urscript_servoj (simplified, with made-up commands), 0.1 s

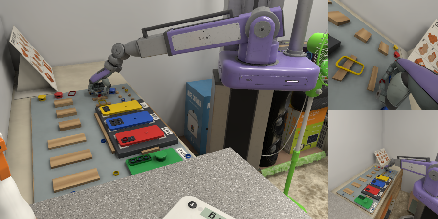R joints 102 76 104 23 -44 -38, -21 -660 14, 0 0 -100, 25 -97 0, 0, tips 18 35 104, 19 59 104, 6 34 82, -8 30 75, -17 31 66. Torso joints 696. Base. Camera 1094 -257 526, -89 -8 -45, -9 100 0
servoj([1.7719, 1.3262, 0.104, 0.3970, -0.7680, -0.6652])
rq_move(255)
set_thumb([0.018, 0.035, 0.104])
set_index([0.019, 0.059, 0.104])
set_middle([0.006, 0.034, 0.082])
set_ring([-0.008, 0.030, 0.075])
set_little([-0.017, 0.031, 0.066])
set_torso([0.696])
set_base([0.000, 0.000, 0.0000])

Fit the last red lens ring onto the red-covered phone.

servoj([1.7635, 1.3659, 0.095, 0.3797, -0.8059, -0.6539])
set_thumb([0.018, 0.038, 0.102])
set_index([0.020, 0.055, 0.102])
set_middle([0.006, 0.033, 0.078])
set_ring([-0.008, 0.029, 0.072])
set_little([-0.016, 0.030, 0.062])
set_base([0.000, 0.000, 0.0004])
